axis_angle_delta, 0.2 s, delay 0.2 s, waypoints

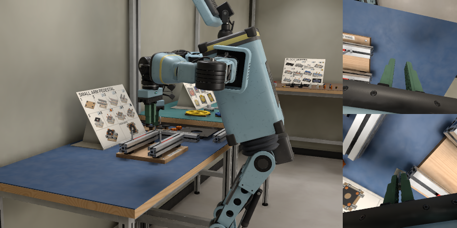R 415 -50 105, 1 -1 -100, -63 78 -1, 7. L 302 414 212, 0 0 -100, 23 97 0, 22. Base. Camera -167 1977 525, 24 -96 -17, -97 -24 1

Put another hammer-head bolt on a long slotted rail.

right position: -0.5 1.1 -0.2; rotation: -0.13 -0.03 -0.99 0.9; gripper: 0.0
left position: 0.1 0.1 -0.1; rotation: 0.14 0.10 0.98 0.5
base: 0.1 0.0 0.0
